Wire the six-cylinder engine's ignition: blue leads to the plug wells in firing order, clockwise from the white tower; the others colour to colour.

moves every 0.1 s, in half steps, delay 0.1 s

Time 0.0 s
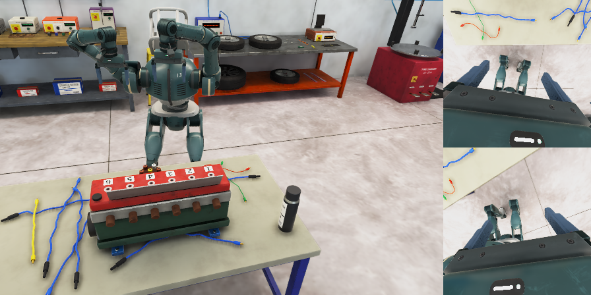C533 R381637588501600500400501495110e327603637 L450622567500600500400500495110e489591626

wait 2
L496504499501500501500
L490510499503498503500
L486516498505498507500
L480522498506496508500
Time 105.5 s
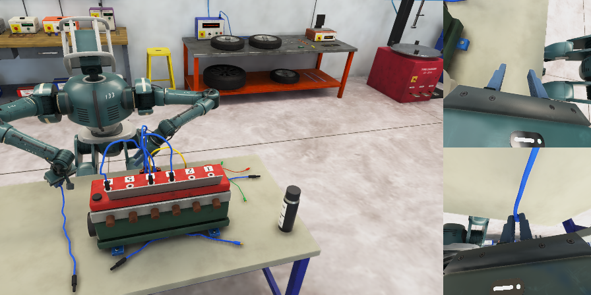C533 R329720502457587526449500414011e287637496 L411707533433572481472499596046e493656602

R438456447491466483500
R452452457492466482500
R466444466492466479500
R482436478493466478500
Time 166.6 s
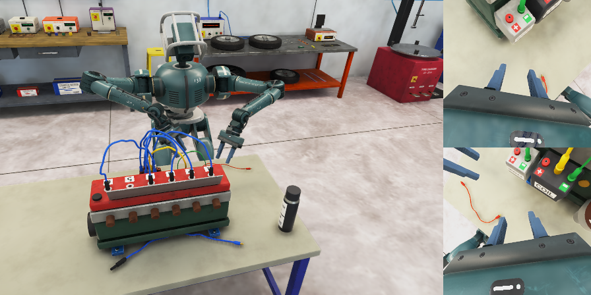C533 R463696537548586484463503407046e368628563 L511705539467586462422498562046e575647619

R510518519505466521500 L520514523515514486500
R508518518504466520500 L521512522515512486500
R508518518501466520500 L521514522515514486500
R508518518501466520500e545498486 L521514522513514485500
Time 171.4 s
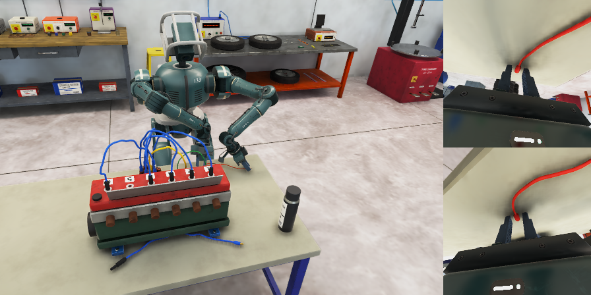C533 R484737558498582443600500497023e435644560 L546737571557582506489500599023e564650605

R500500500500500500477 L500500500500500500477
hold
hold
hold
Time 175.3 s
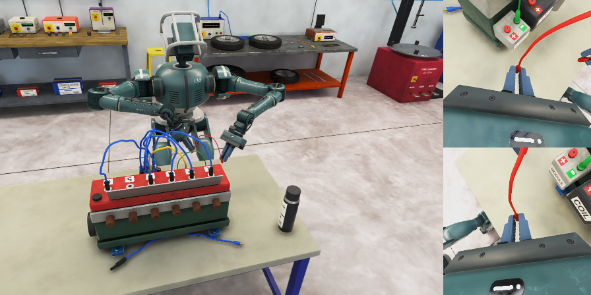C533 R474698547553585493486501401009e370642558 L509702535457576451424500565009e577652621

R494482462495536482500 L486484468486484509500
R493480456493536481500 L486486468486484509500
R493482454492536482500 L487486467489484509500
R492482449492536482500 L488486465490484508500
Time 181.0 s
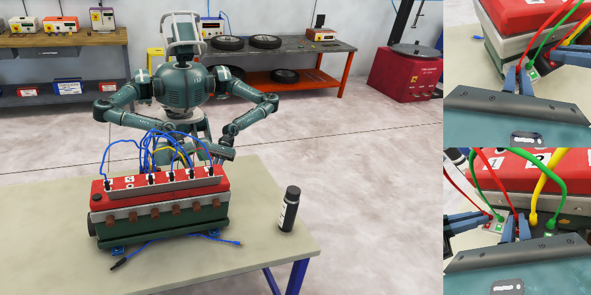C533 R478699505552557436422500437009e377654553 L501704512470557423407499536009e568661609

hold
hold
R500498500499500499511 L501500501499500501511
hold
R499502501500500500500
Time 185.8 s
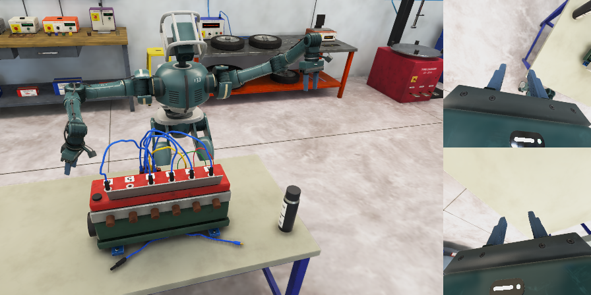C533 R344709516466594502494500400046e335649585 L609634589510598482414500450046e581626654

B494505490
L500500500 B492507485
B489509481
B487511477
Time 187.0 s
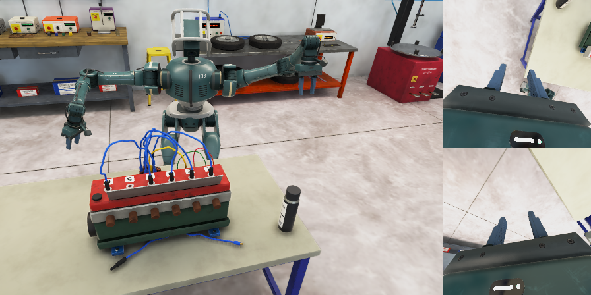C533 R325709572468594511468500405046e335649641 L600634573505598480403500474046e590626643

B469529442
B467531438
B466532435
B465533432
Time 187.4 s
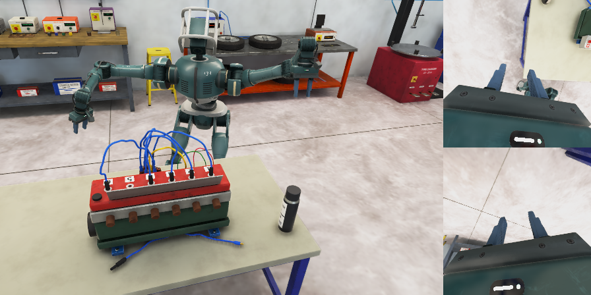C533 R321709612470594516452500412046e343649677 L592634564502598479400500491046e594626635

B463535429
B461537427
B460538424
B459539422
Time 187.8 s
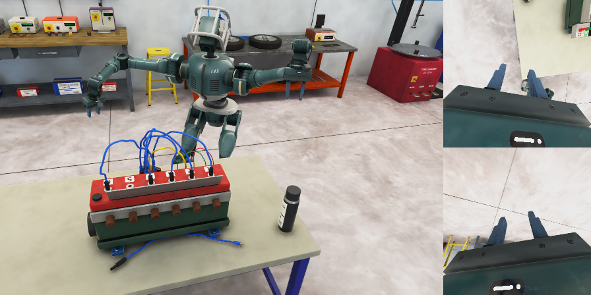C533 R326709659474594522434500424046e360649718 L580634556497598480401500512046e597626625

B458540419
B457542417
B457543415
B456544414
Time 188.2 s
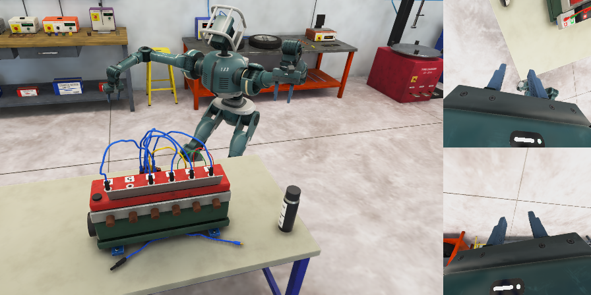C533 R342709710480594528418500442046e390649759 L565634549493598481407500536046e598625612

B455544413
B454545412
B453545410
B453546409
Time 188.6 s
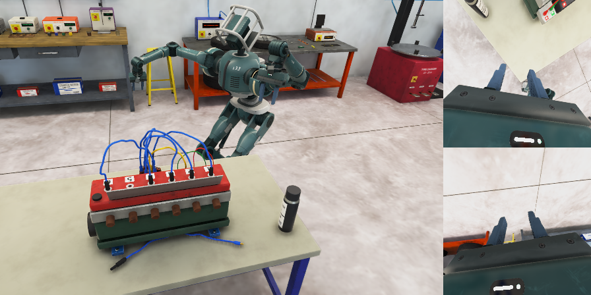C533 R373709758488594532406500465046e432649794 L548634546488598483419500558046e596625599

B453546408
B453547408
B453547408
B453547409
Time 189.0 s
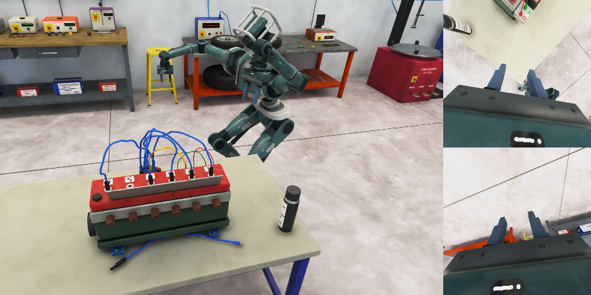C533 R417709799497594534400500491046e484649818 L530634548484598487437500578046e590625586

B453546409
B453546409
B453546409
B454545410
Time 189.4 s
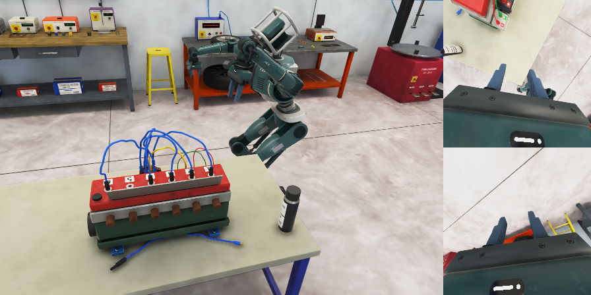C533 R470709826506594534401500517046e539649827 L513634555481598492459500591046e581625576

B454545411
B455544412
B455544414
B456543416
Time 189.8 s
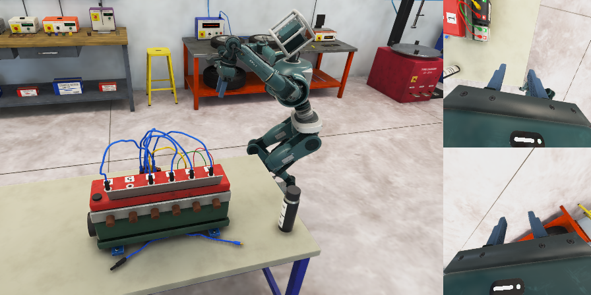C533 R526709838514594531409500541046e593649822 L499634565480598497484500599046e570625568

B457542417
B459540419
B460539421
B460538424
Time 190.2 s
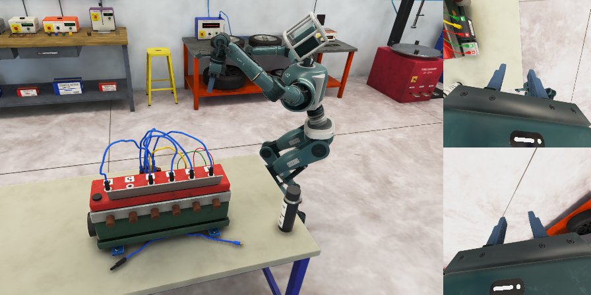C533 R579709837521594527421500562046e640649805 L489634577479598502507500600046e558625564

B461536427
B463535430
B465534432
B466532435
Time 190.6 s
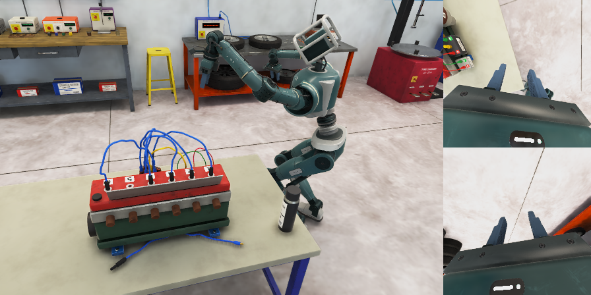C533 R624709825526594522435500576046e677649781 L482634589480598506528500596046e548625562

B467530438
B469528442
B471527445
B473525449
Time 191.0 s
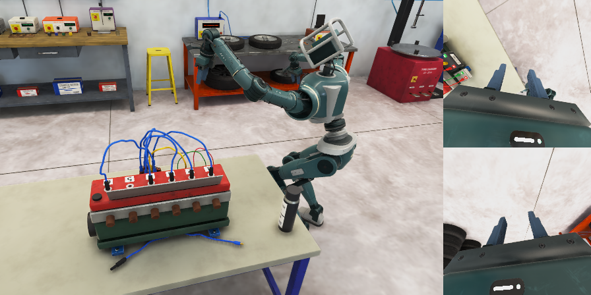C533 R659709809529594517449500586046e704649757 L479634601481598509544500590046e539625562

B474523452
B476521456
B479519460
B481517465
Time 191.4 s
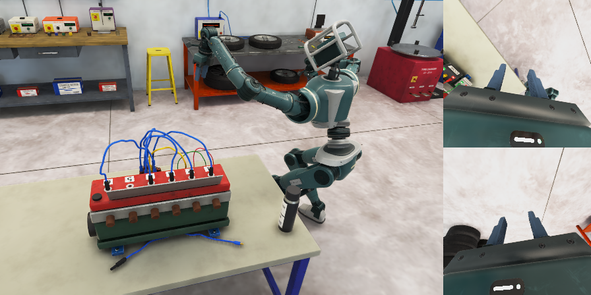C533 R683709792531594513461500592046e721649735 L478634609483598511555500584046e532626564

B483515469
B485513472
B487511476
B489509481
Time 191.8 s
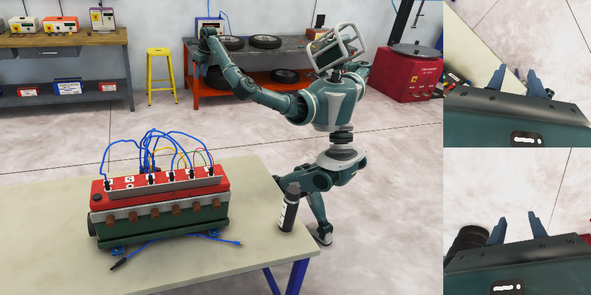C533 R697709781533594511469500595046e730649720 L478634615484598513562500579046e528626565

B492507486
B495505490
B497503494
B496502499
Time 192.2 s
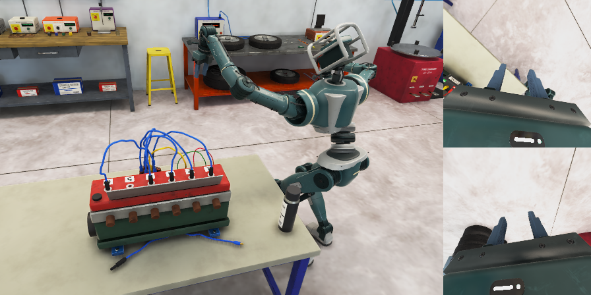C533 R702709776533594510472500596046e733649714 L478634617484598513564500577046e526626566

B488505508
B475511518
B461517528
B451521534
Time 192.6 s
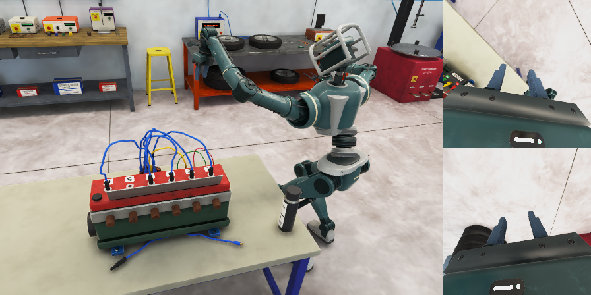C533 R697709768533594511468500595046e731649708 L479634600484598512561500579046e531625551

B447522537
B449521535
B457517530
B470512521
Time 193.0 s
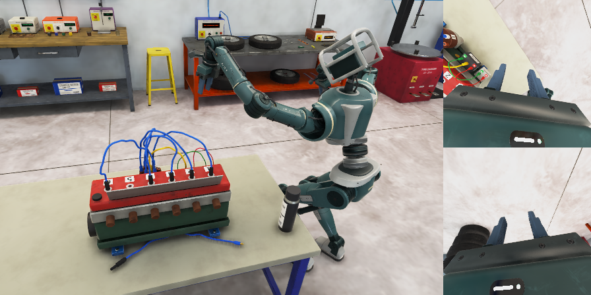C533 R686708750531594514459500591046e726649694 L487634561482598511552500585046e542626517

B486506511
hold
hold
hold
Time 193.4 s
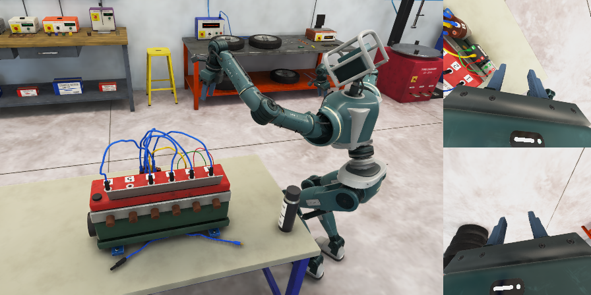C533 R684709747531594515457500590046e725649692 L488634555482598511551500586046e545626512

hold
hold
hold
B498501501
B492504506
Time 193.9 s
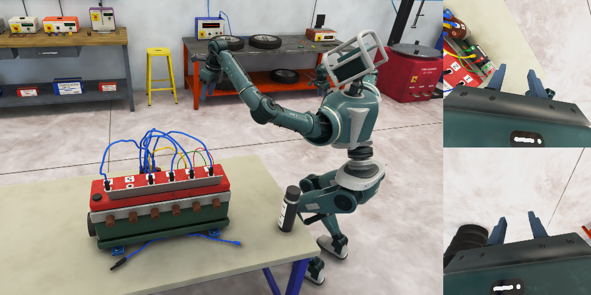C533 R684709747531594515457500590046e725649692 L488634555482598511551500586046e545626512

B480509515
B468515524
B457520532
B449524538
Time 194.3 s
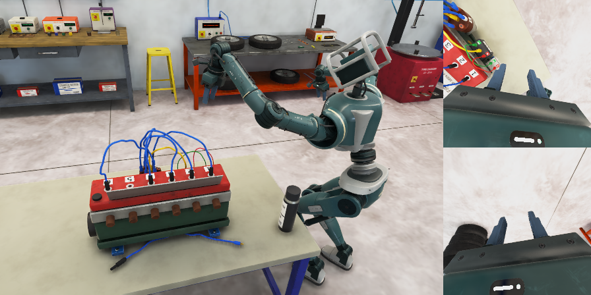C533 R679709739530594516452500588046e722649684 L493634537482598510547500588046e554625493

B443526542
B440528544
B440527545
B442526543
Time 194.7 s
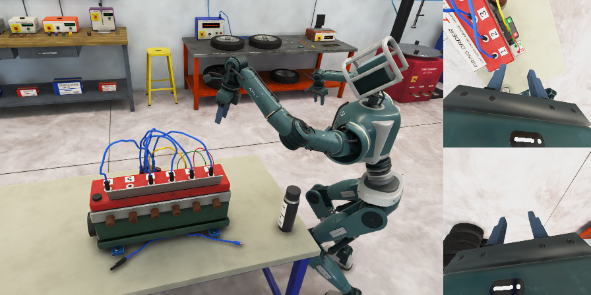C533 R669709716528594520442500582046e718649666 L508634493481598507535500593046e574626455

B447524539
B455521533
B465516527
B476511518
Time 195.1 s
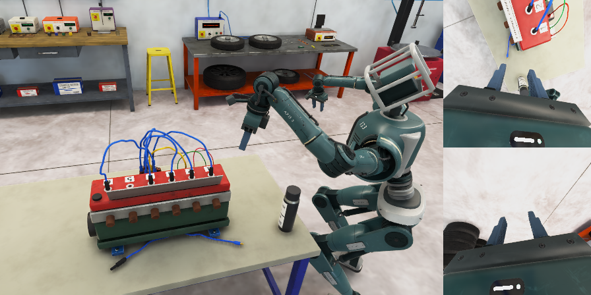C533 R662708694526594523434500575046e716649651 L527634455480598506525500597046e595626427

B488506509
hold
hold
hold
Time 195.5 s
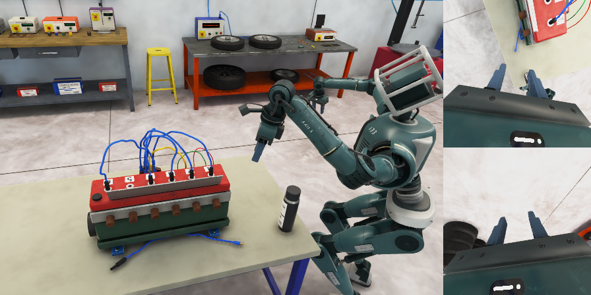C533 R661709690525594524432500573046e716649649 L531634447480598505523500597046e598626423

hold
hold
hold
L500526500
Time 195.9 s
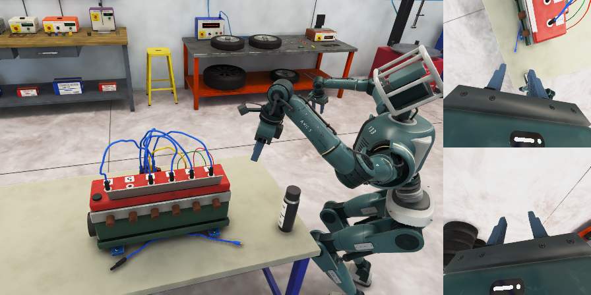C533 R661709690525594523432500573046e716649649 L531634448480598505523500597046e598626423

L500556497500500503500
L498586496502500504500
L498604496502500504500
L499614499502500504500
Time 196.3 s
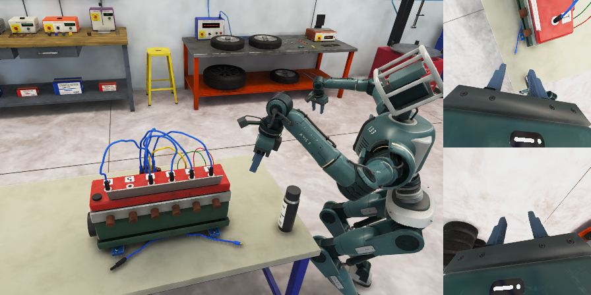C533 R661709690525594523432500573046e716649649 L531650447478597505523500597046e600636416

L499616499502498504500
L496614499
L494614500500500503500
L493616502
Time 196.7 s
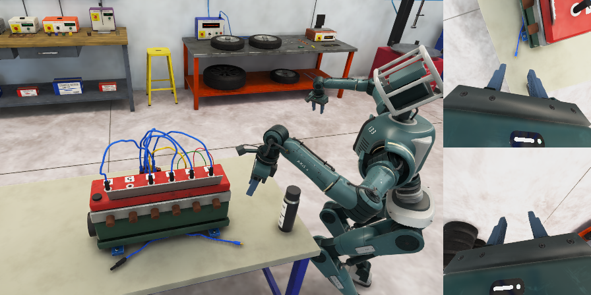C533 R661709690525594523432500573046e716649649 L531674447475597505522500598046e605647409

L493616502500500503500
L492616503
L489616503501500501500
L488614505
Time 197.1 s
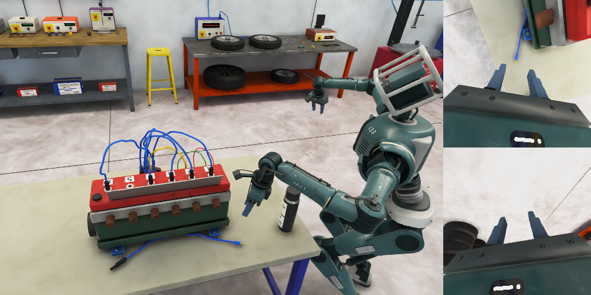C533 R661709690525594523432500573046e716649649 L529698448474596505522500598046e607653407

L488612505501500501500
L489604506e488500511
L489590506
L492566506
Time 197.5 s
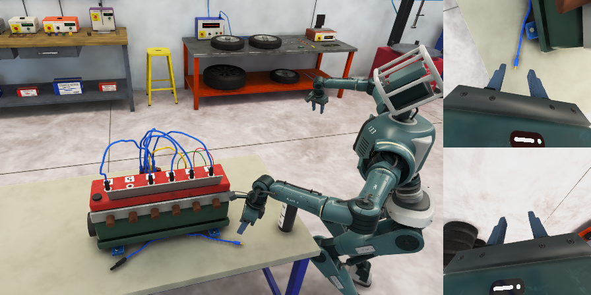C533 R661709690525594523432500573046e716648649 L526720449473596506522500598046e605653409

L494546503
L496522502
L499508501
hold
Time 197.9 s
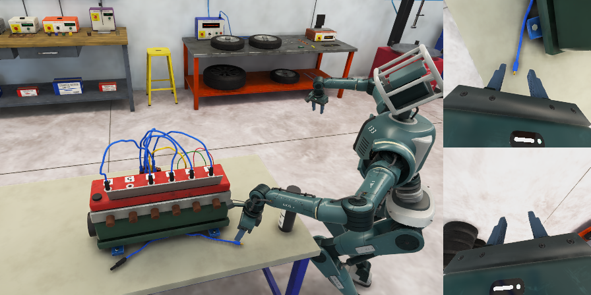C533 R661709690525594523432500573046e716648649 L526726449473596506522500598046e603654410

L500500500
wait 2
L500514500500498500481
L501530499
L501540499500496500500
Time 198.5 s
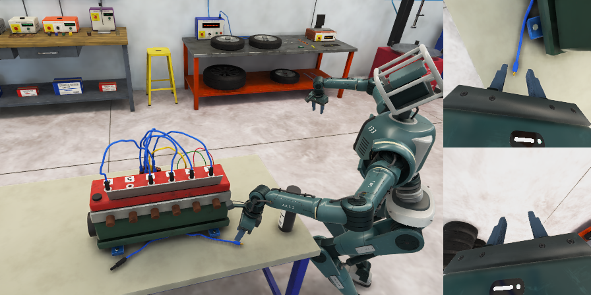C533 R661709690525594523432500573046e716648649 L526729449473596506521500598031e603654410

L501542499
L500536500501498501500
L500530500
L500520500
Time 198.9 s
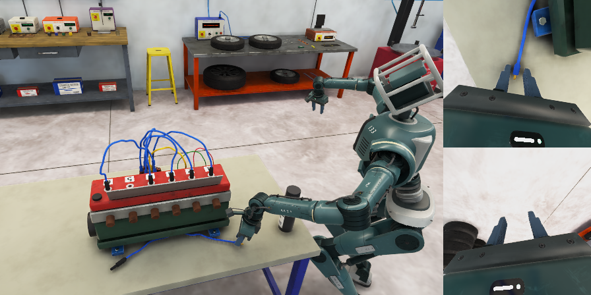C533 R661709690525594523432500573046e716648649 L526737449473596506519500598027e601655412

L500512500
L500506500
hold
hold
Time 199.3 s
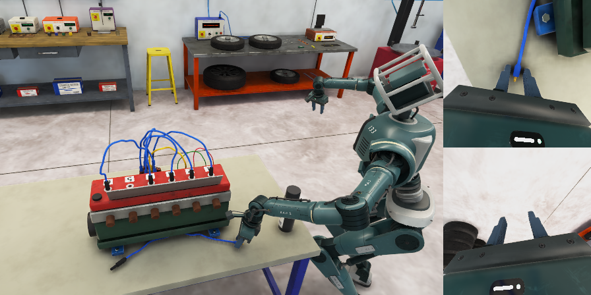C533 R661709690525594523432500573046e716648649 L526738449473596506519500598027e601655412

L500500500500500500473
hold
hold
hold
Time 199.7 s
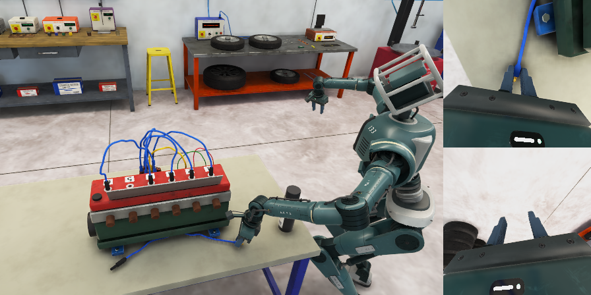C533 R661709690525594523432500573046e716648649 L526738449473596506519500598012e601655412

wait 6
L499500501
hold
hold
hold
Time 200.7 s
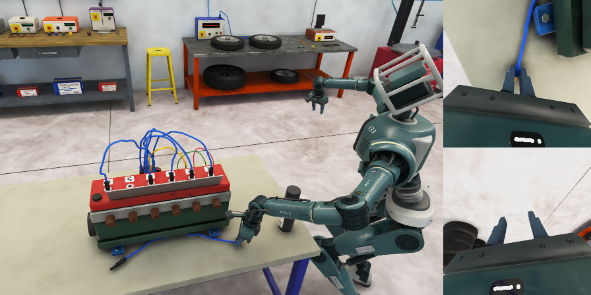C533 R661709690525594523432500573046e716648649 L526738449473596506519500598011e601655412

L500478500
L501454499499500499500
L501430490498502493500
L500416482498506485500
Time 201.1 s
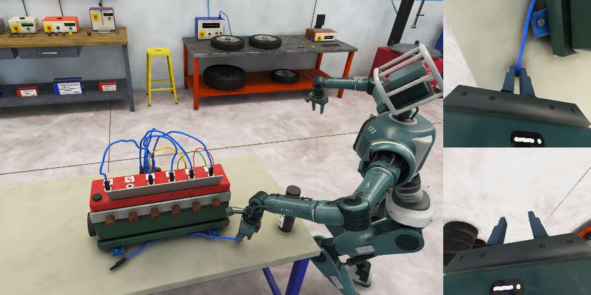C533 R661709690525594523432500573046e716648649 L526730448474597505520500598011e602655411

L500402473496508478500
L503394467493508475500
L502390464492508474500
L501390463493510472500
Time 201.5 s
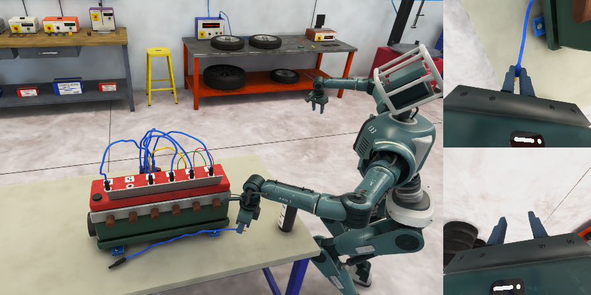C533 R661709690525594523432500573046e716648649 L526709442491600502525500597011e600651413

L502390462492514474500e469460534
L504392460490520475500
L505394456490526481500
L508402456492532485500
